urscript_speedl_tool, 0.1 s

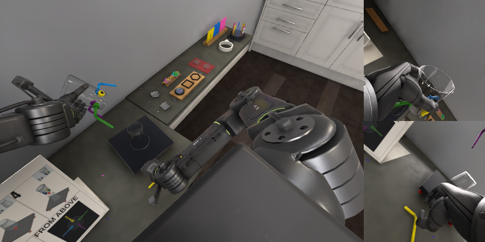R -109 654 206, -1 100 0, -78 -1 62, 9, tips 14 24 90, 14 55 92, 5 36 63, -8 34 55, -18 33 50. L -288 362 349, 19 23 95, 69 -72 4, 57, tips 12 -1 105, 18 -70 106, 3 -70 106, -10 -67 103, -23 -69 92. Base. Head -41 54. Camera 701, 0 81 58, 100 0 0

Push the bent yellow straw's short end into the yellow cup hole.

speedl(in_tool([-0.003, -0.003, 0.010, 0.00, 0.00, 0.00]), a=5) # right
rq_move(226) # right
set_thumb([0.000, 0.000, 0.000]) # right
set_index([0.000, 0.000, 0.000]) # right
set_middle([0.000, 0.000, 0.000]) # right
set_ring([0.000, 0.000, 0.000]) # right
set_little([0.000, 0.000, 0.000]) # right
speedl(in_tool([-0.001, -0.002, 0.004, -0.02, 0.02, -0.03]), a=5) # left
rq_move(122) # left
set_thumb([0.011, 0.000, 0.000]) # left
set_index([0.000, 0.000, 0.000]) # left
set_middle([0.000, 0.000, 0.000]) # left
set_ring([0.000, 0.000, 0.000]) # left
set_little([0.000, 0.000, 0.000]) # left
set_base([0.000, 0.000, 0.00])
set_head([0.00, 0.00])
